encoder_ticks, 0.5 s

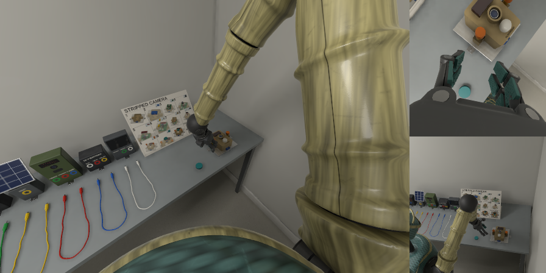R joints 143 5 19 126 95 36 134, 644 -168 108, 30 -30 -91, -70 -71 0, 64. Torso joints 596. Base. Head -14 42. Camera 131 -21 652, 72 -18 -67, -24 -97 0
3679,2110,2270,3482,3131,2461,3570,64,596,0,0,2048,1889,2525

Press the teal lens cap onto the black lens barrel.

3692,2061,2300,3570,2833,2449,3710,64,596,0,0,2048,1889,2525
